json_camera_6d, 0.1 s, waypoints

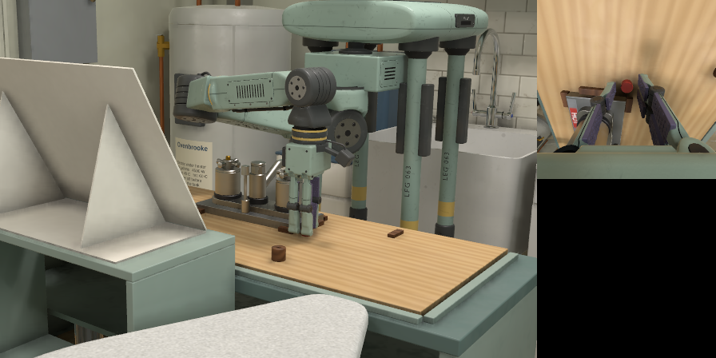R 70 77 1365, -2 97 22, -50 19 -85, 36. Camera 412, 2 -98 -22
{"arm": {"position": [0.070, 0.077, 1.365], "rotation": [0.865, 0.125, -0.486, -0.501, 0.185, -0.845], "gripper": 0.036}}

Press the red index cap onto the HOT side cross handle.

{"arm": {"position": [0.070, 0.082, 1.365], "rotation": [0.861, 0.126, -0.492, -0.508, 0.177, -0.843], "gripper": 0.009}}
